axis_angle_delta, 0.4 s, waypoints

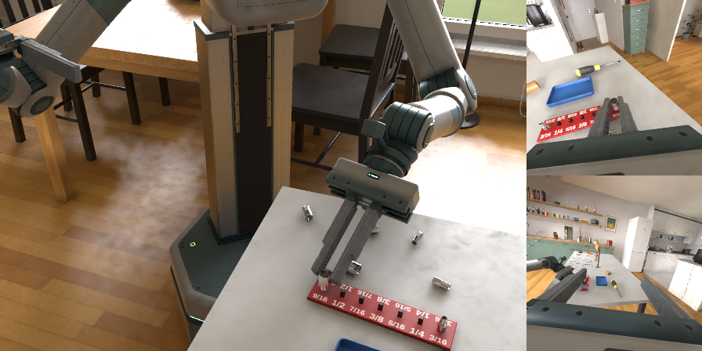R 485 -493 1089, 84 54 -7, 55 -84 0, 128. L 687 -151 838, 48 -72 -50, -83 -55 -1, 19. Camera 1164 -425 1373, -78 29 -56, 35 94 -1

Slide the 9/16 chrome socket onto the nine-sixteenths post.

right position: 0.0 0.0 0.0; rotation: -0.72 -0.57 0.40 0.1
left position: 0.0 0.0 -0.8; rotation: -0.14 -0.08 -0.99 0.5; gripper: 0.0
